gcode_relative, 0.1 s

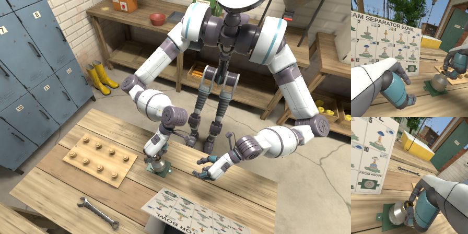R 720 -121 115, -1 -1 -100, 85 -53 -1, 6, tips 24 38 134, 27 74 135, 9 55 81. L 679 81 93, -1 -70 -71, -100 1 0, 19, tips 21 -30 153, 22 -85 155, 9 -54 93. Base. Camera 1013 90 899, -56 -23 -79, -40 92 2

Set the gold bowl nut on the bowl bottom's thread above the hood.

T1 G91 G1 X-0.2 Y0.8 Z0.6 A0.0 B0.0 C-3.1 S0.0
